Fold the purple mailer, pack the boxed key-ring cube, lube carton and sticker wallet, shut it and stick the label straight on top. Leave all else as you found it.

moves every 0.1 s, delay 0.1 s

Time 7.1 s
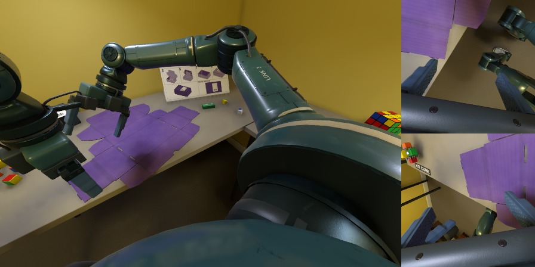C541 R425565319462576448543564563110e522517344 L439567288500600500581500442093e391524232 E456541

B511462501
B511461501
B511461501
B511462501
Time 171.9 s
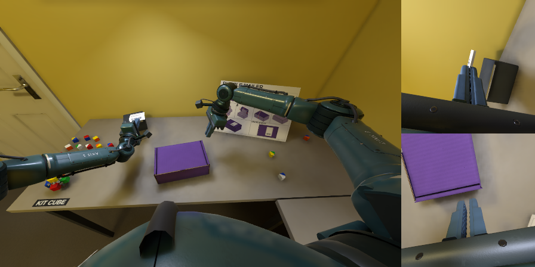C543 R509610361470595495479498598007e585553318 L426603382490506599502600495000e393559277 E487543

L547495466500504500500
L548497465500504500500
L547499465500503500500
L547501465500503500500e512509507
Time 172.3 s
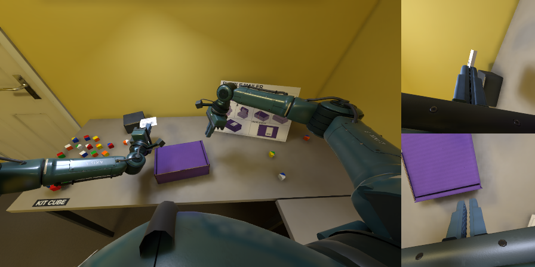C543 R509610360470595495479498598007e584553318 L445601367495506600502600494000e394561277 E487543

L547504465500503500500e516511509
L546506466500504500500e518514509
L543508467500504500500e520517508
L541509468500503499500e522519507
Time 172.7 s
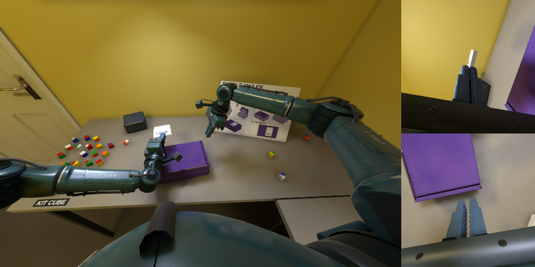C543 R509610361470595495479498598007e584553318 L464603353500506600501600494000e401566281 E487543

L541509469500503499500e525520506
L541510469500503500500e527521506
L537510471500503500500e527519505
L524507482e517513502
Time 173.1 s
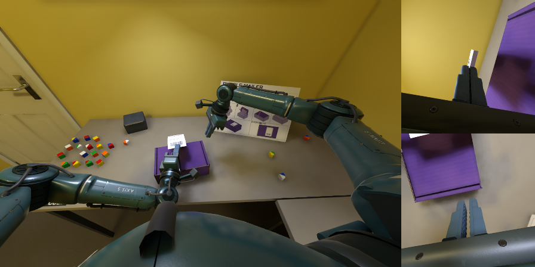C543 R509610361470595495479498598007e584553318 L481607339504506600501600494000e412575283 E487543

L509502494
hold
hold
R484502498500500499500 L501509499497501500500
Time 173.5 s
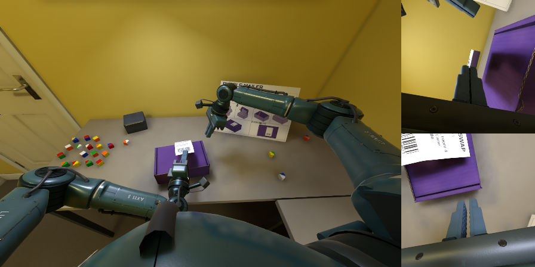C543 R509610361470595495479498598007e584553318 L485608336505506600502600494000e413576283 E487543

R468504495500500498500 L503516497494501499500
R458506493501500497500 L503519497494501499500
R460505493501500496500 L503517497495501499500
R464505492501500495500 L502516496496501499500
